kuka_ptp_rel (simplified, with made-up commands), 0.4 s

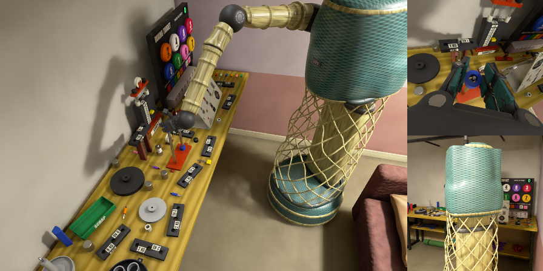R joints 107 -5 23 65 -82 -73 -48, 954 -149 309, 25 -74 -62, -95 -32 0, 33. Torso joints 846. Base. Camera 1127 886 1194, -24 -68 -69, -92 39 -7

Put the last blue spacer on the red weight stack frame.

PTP_REL {A1 -5.03, A2 -1.02, A3 -1.43, A4 -3.54, A5 -0.85, A6 1.49, A7 1.34}
GRIP(0.0)
